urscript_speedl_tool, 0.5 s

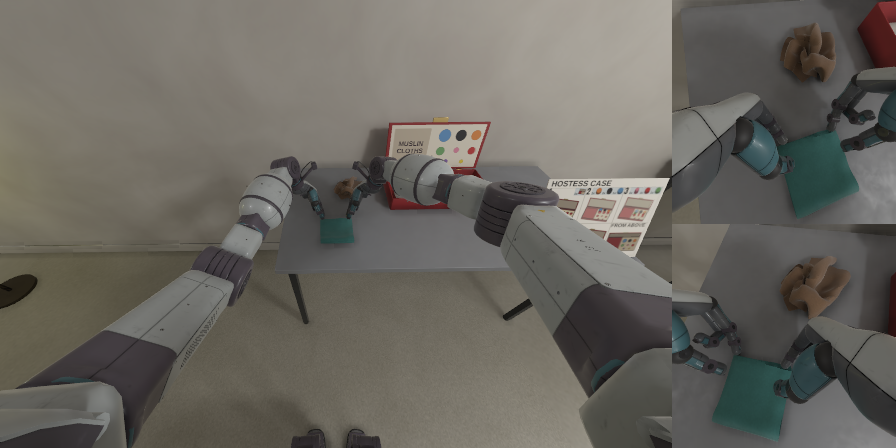R 58 690 683, -44 74 -51, 0 57 82, 13, tips 22 35 153, 23 81 155, 9 54 92. L -62 691 682, 47 72 -51, 1 -58 -81, 13, tips 21 -34 153, 23 -81 155, 9 -55 92. Base. Head 0 48. Camera 733, 0 74 67, 100 0 0

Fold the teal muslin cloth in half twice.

speedl(in_tool([0.014, -0.021, -0.061, 0.00, 0.00, 0.00]), a=5) # right
rq_move(228) # right
set_thumb([0.000, 0.000, 0.000]) # right
set_index([0.000, 0.000, 0.000]) # right
set_middle([0.000, 0.000, 0.000]) # right
speedl(in_tool([0.014, 0.022, -0.060, 0.00, 0.00, 0.00]), a=5) # left
rq_move(227) # left
set_thumb([0.000, 0.000, 0.000]) # left
set_index([0.000, 0.000, 0.000]) # left
set_middle([0.000, 0.000, 0.000]) # left
set_base([0.000, 0.000, 0.000])
set_head([0.00, 0.00])
